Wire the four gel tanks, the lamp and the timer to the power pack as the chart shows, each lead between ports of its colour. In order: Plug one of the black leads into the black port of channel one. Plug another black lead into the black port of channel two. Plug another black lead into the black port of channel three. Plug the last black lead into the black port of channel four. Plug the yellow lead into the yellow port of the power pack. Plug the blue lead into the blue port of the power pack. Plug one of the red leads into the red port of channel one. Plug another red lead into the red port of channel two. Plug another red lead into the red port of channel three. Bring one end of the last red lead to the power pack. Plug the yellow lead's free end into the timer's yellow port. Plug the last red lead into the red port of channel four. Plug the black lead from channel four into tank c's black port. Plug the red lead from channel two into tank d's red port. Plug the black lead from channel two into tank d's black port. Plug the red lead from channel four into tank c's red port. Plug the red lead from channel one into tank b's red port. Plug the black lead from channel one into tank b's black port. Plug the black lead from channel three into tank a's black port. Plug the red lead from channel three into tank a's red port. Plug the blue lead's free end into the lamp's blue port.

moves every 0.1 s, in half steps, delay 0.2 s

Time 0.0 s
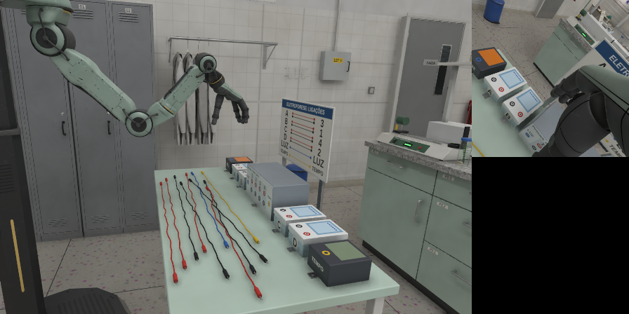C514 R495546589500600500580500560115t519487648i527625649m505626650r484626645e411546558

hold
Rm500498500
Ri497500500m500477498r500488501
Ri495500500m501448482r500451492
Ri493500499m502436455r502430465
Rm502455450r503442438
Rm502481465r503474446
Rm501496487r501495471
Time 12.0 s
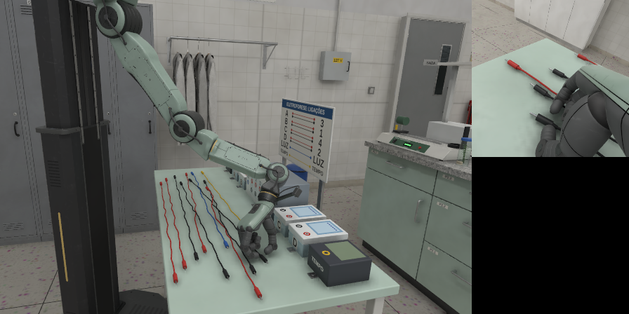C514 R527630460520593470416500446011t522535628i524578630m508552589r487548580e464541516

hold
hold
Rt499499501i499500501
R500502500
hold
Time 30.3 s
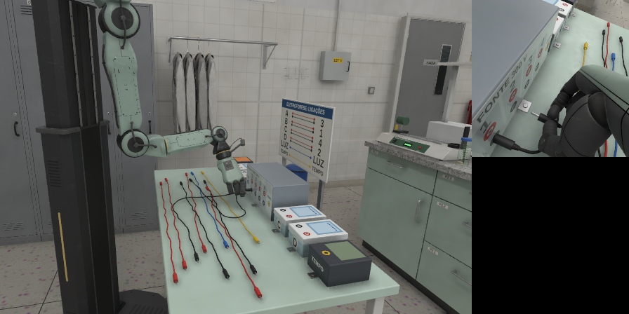C514 R512620562523594524525518405000t523543628i525566631m508554576r487551568e412560534

Rt502509495i502491495r500501499
R502500500t501506497i501494497
R511502505500500502500
R521504507499498506500
R521504507
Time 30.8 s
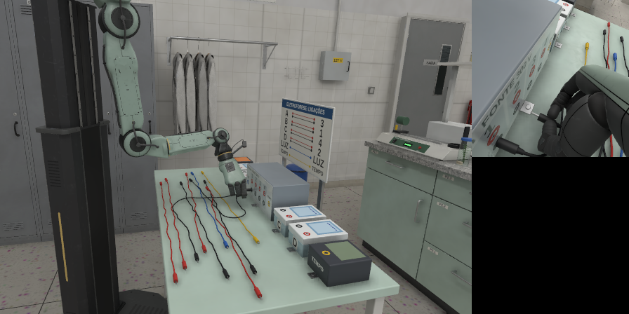C514 R513621562524594523525517405000t523542629i525566631m508554575r487552567e413560535

R515502506
R511500505
R508498502
R508498502
R508500502
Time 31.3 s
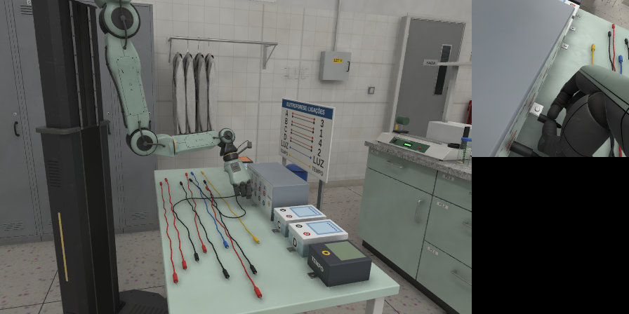C514 R518621563521595523525517405000t523542629i525566631m508554575r487552567e418559537

R508500502
R508498502
Rt501508496i501492495
Rt502509496i502491495
Rt502511495i502489494
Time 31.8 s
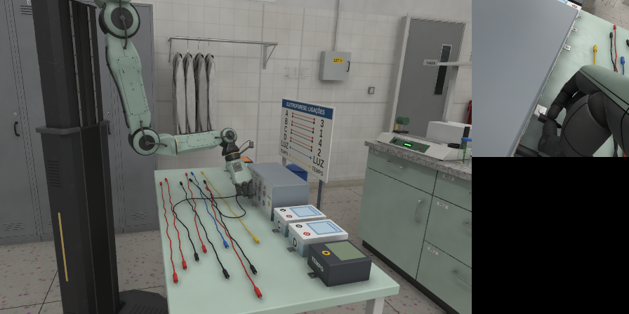C514 R519621564521595523525517405000t523542628i525566631m508554575r487552567e420559538

Rt502513494i502488493
R504500501t503515492i503486491
R508500502i503485491
R511498505t503515492
R515498508
R517498508
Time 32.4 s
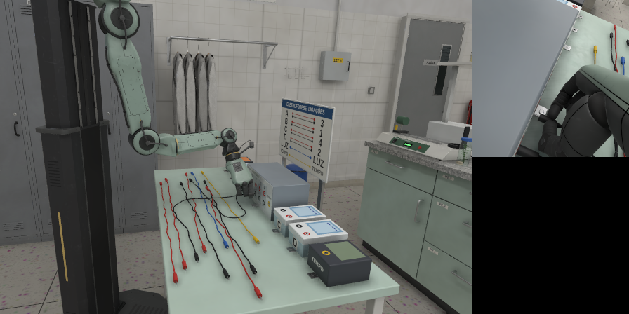C514 R520621564521595523525517405000t523543628i525566631m508554575r487552567e420559539

R519496508
R521496509500500498500
hold
R515498508
R513496507
